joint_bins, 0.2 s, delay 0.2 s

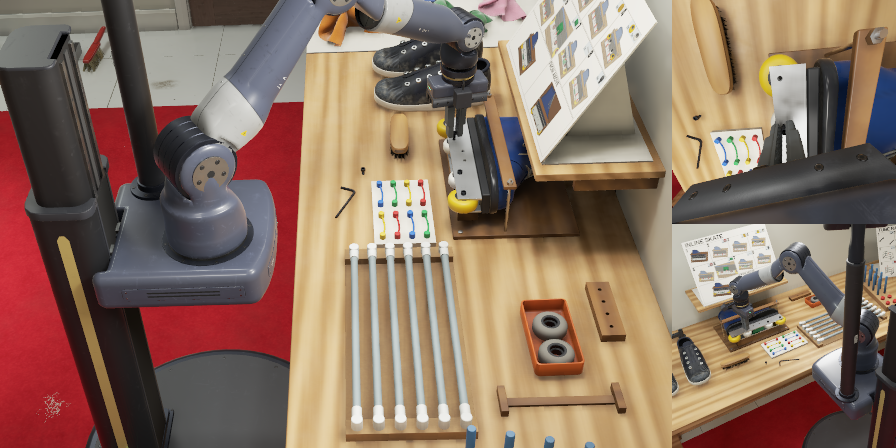R joints -32 53 64 0 64 -70, 532 298 102, -1 0 -100, 98 21 -1, 9. Torso joints 464. Base. Camera 326 -1271 1144, -2 78 -63, 100 0 -4

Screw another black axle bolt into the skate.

128 128 129 128 126 128 0 128 128 128 128
